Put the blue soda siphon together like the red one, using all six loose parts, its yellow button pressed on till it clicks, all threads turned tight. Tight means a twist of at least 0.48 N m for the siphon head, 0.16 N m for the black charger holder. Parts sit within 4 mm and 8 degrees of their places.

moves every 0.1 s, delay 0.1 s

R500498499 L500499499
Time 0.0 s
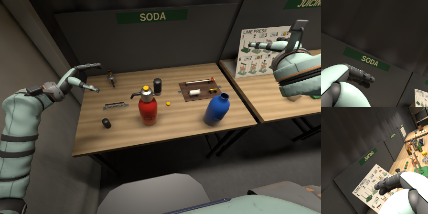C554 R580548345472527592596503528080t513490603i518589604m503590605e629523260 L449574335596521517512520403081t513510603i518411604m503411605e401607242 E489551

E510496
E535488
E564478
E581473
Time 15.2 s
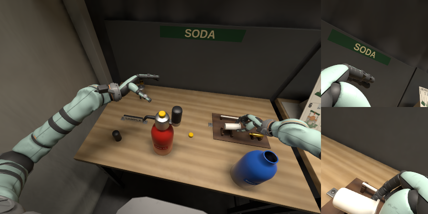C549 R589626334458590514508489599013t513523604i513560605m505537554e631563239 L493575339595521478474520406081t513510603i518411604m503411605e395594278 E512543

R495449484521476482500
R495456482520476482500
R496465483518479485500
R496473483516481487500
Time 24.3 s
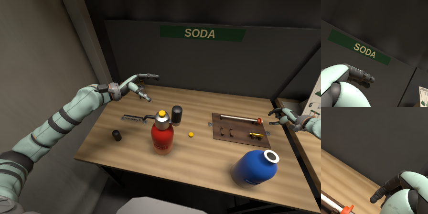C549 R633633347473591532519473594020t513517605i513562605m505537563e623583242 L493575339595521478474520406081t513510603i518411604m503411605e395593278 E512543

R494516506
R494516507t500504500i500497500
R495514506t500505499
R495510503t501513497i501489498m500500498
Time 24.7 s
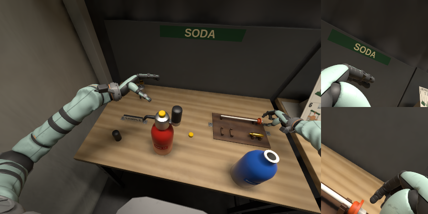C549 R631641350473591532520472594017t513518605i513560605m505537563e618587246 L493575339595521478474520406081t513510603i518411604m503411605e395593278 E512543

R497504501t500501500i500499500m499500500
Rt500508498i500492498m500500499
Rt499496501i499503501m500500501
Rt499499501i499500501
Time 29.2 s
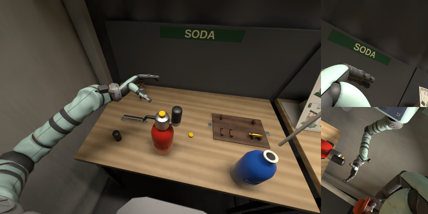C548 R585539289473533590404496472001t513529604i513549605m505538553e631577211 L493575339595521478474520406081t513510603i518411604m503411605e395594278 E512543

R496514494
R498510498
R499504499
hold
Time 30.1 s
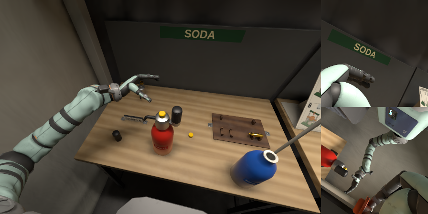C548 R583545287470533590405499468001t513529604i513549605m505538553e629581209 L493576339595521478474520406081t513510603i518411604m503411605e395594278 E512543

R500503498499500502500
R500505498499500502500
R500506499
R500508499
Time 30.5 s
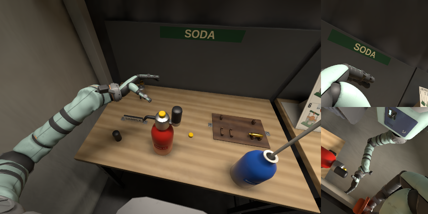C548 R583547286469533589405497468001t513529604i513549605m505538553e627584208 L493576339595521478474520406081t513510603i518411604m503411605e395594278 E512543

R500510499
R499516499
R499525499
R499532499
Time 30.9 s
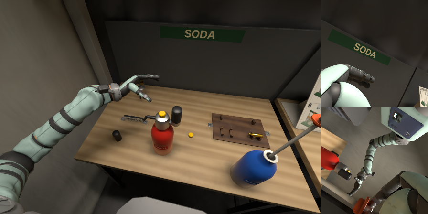C548 R583555286469532589405497468001t513529604i513549605m505538553e624590206 L493576339595521478474520406081t513510603i518411604m503411605e395594278 E512543

R499534499
R500534498
R500534498
R500534499
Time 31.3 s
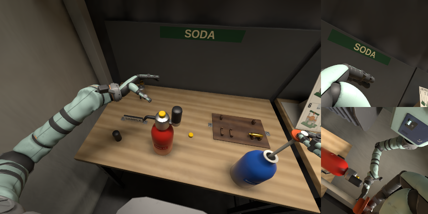C548 R583569286469532589405496468001t513529604i513549605m505538553e617598202 L493576339595521478474520406081t513510603i518411604m503411605e395594278 E512543

R499534499
R499534499
R500534499
R500528499
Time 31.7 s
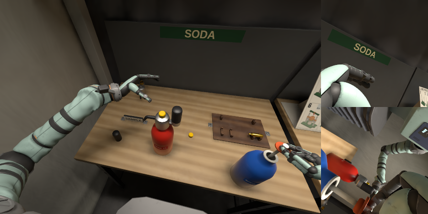C548 R583585286469532589405497468001t513529604i513549605m505538553e608606197 L493576340595521478474520406081t513510603i518411604m503411605e395594278 E512543

R499519499
R499514499
R500512499
R500509499t502513495i502487495
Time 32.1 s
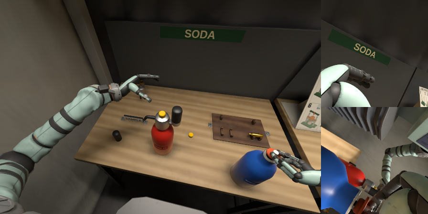C548 R583595286469532589405497468001t513529604i513549605m505538553e601610194 L493576340595521478474520406081t513510603i518411604m503411605e396594278 E512543

Rt500501500i500499500
Rt500499500i500501500
Rt500499500i500501500
Rt500499499i500501499
Rt500498500i500502500
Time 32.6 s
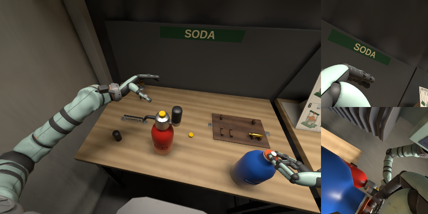C548 R583596286469533589405497468005t513527604i513551606m505538553e601610194 L493576340595521478474520406081t513510603i518411604m503411605e396594278 E512543

Rt500493500i500507500m500498503
Rm500499503
Rt500496500m500499506
Rm500499506
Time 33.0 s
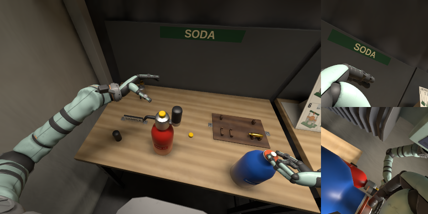C548 R583596286469533589405497468013t513521604i513557606m505537555e601610194 L493576340595521478474520406081t513510603i518411604m503411605e396594278 E512543

Rm500500505
Rm500500503
Ri500499500
Rm500500501
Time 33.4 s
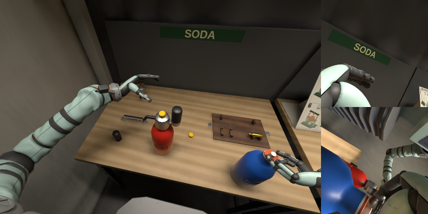C548 R583596286469533589405497468014t513521604i513558606m505536561e601610194 L493576340595521478474520406081t513510603i518411604m503411605e396594278 E512543

hold
hold
R501494495t500497500i500503500 L493499500
R503489490499500500500 L483499501
R505482487497501499500 L468500502
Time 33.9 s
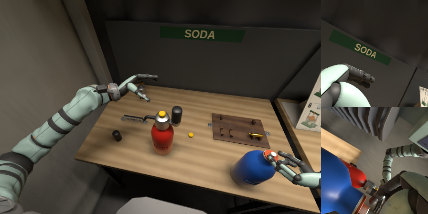C548 R584595285469533589405497469015t513519604i513559606m505536562e601610193 L491576340595521478474520406081t513510603i518411604m503411605e395594277 E512543

R507475489494502498500t500502500i500498500 L455501504
R509472502488504495500t500505500i500494499 L446501506
R510473518482505492500t500502500i500498500 L443501507
R511473532479506492500t500505499i500495499 L446502507
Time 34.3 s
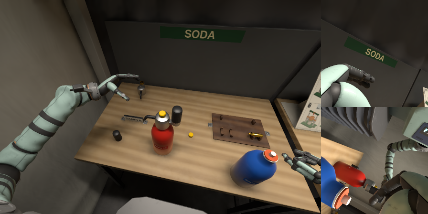C548 R589584286477551583403499474012t513521604i513556605m505536562e618595196 L468577343595521478474520406081t513510603i518411604m503411605e389594268 E512543

R512472540479507492500t499500500i500501500 L451502507
R513471543484507493500 L463501505
R514472542490505495500 L477499502
R512475536497503498500 L489498499
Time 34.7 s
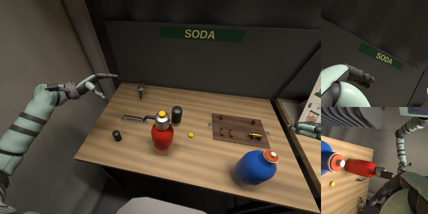C549 R595573304490572568402503483012t512522604i513557605m505536562e633570216 L451577345595521478474520406081t513510603i518411604m503411605e387593264 E512543

R510480528502502500500t500499500 L497499498
R507487518504500501500
R504493509505499502500
R502497503 L500498499
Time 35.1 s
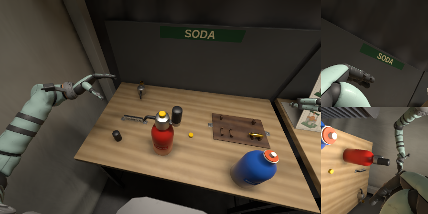C549 R598567313490570571401503483013t512521604i513557605m505536562e634567225 L451578345595521478474520406081t513510603i518411604m503411605e386593264 E512543

R500499500502500500500
hold
hold
hold
hold
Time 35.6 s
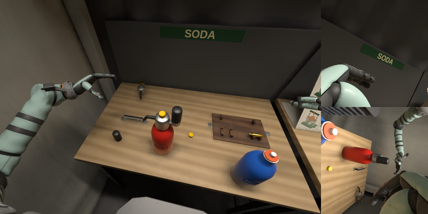C548 R598567313490569572401503483013t512521604i513557605m505536562e633568225 L451577345595521478474520406081t513510603i518411604m503411605e386593264 E512543

L500498499
L500497498
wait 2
L500499499
hold
R500500499 L500500499
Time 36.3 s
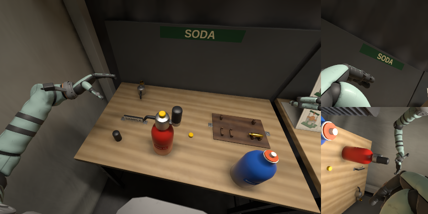C548 R598567313490569572401503483013t512521604i513557605m505536562e633568225 L451577345595521478474520406081t513510603i518411604m503411605e386593264 E512543

R500505499e500507501 L500505499e502508502
R500511499e501513502 L500512500e502516502
R500517500e502518502 L500517500e501521502
R500521501499500501500e502520501 L500521500499500500500e501523501
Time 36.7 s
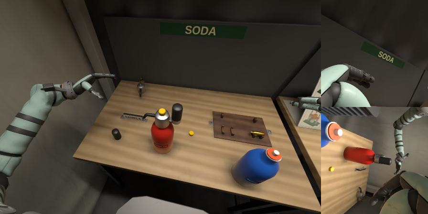C549 R597567312490569572401503483013t512521604i513557605m505536562e633567224 L450578343595521478474520406081t513510603i518411604m503411605e386592262 E512543

R500524500e502522500 L500524500e502525501
R500521499e502521500 L500521499e500523501
R500519499e502520501 L499519498e499522502
R500518499e502520502 L499518499e499522502
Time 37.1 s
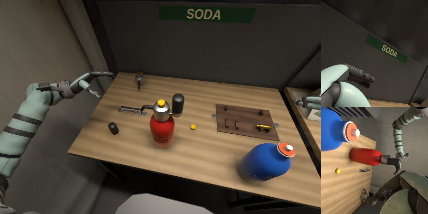C552 R596567307489569571401502483013t512521604i513557605m505536562e633567218 L449578338595521478474519405081t513510603i518411604m503411605e385593257 E512543

R500519499e502521502 L500519499e499522502
R499519499e502522502 L500520499e499522502
R499519499e502522502 L500520499e500523502
R500518499e502520502 L500517499e499522503
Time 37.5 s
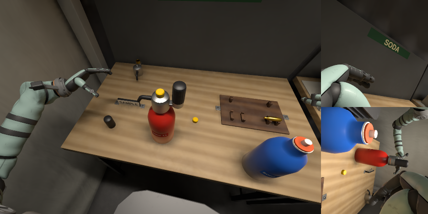C554 R595566302489569571401502483013t512521604i513557605m505536562e633564213 L448576333595521478474519405081t513510603i518411604m503411605e384590252 E512543

R500517499e503521502 L500516499e499522503
R500519499e502523503 L500518499e499523503
R500520499e502524503 L500520499e499523502
R500518498e502523503 L499519499e499523502
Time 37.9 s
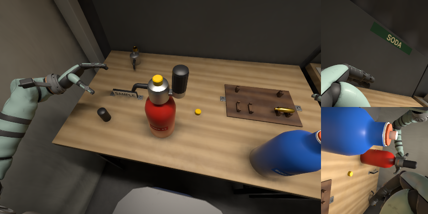C557 R594563296489569571401502483013t512521604i513557605m505536562e633562208 L447573326595521478474519405081t513510603i518411604m503411605e382588246 E512543

R499517498e502523503 L499517498e499523502
R499517498e502524504 L500516498e499523502
R500515498e502523504 L500514498e499522503
R500509498501500500500e503519505 L500509498501500500500e497519504
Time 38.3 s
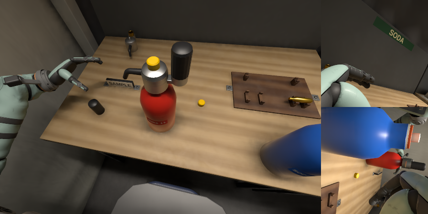C560 R592558289489569571402502483013t512521604i513557605m505536562e632559202 L445568319595521479475519405081t513510603i518411604m503411605e380585239 E512543

R499503498e502512504 Le498512503
R499498498 L499498498
hold
hold
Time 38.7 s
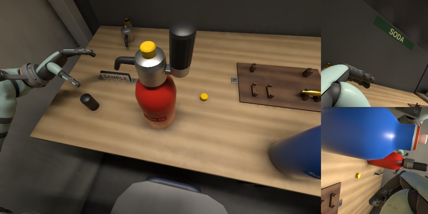C562 R591553285489568572402502482013t512521604i513557605m505536562e633558200 L444563315595521479475520405081t513510603i518411604m503411605e378584235 E512543

hold
hold
L509499501502502502500
L519497501503505505500
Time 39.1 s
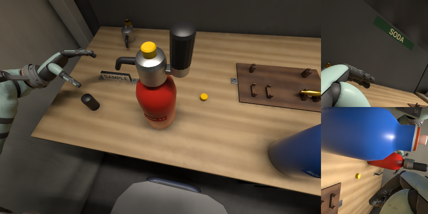C562 R591553286489569572402502482013t512521604i513557605m505536562e633558200 L445563316595522478474521406081t513510603i518411604m503411605e379584237 E512543

L535496503505508509500
L550495505508511513500
L560493506509513515500
L563492506509513515500
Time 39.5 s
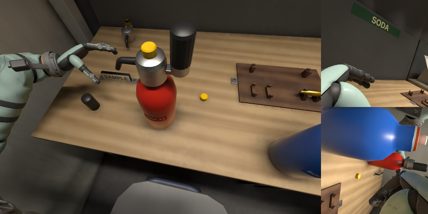C562 R591553286489569572402502483013t512521604i513557605m505536562e633558200 L462562317587538468458523412081t513510603i518411604m503411605e379580249 E512543

L560493505508510513500
R500499498 L554494504506507510500
L540494502504505507500
L525496501502503504500
